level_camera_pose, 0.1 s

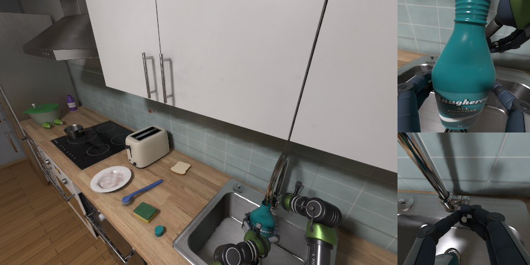R 389 635 548, 33 70 63, 88 0 -47, 0, tips 0 -9 144, 12 3 145, -12 -2 142. L 258 676 481, 46 23 86, 88 0 -47, 92, tips 0 54 145, 12 -54 147, -12 -55 146. Camera 1667, 0 47 88, 100 0 0
R597659387533570563588500453000t500500500i500500500m500500500 L564669370546523586588500453092t500500500i500500500m500500500

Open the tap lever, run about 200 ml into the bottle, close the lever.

R597659386533571562588500453000t500515493i500492496m500498499 L564669370546523586588500453077t500474499i500520500m500523500
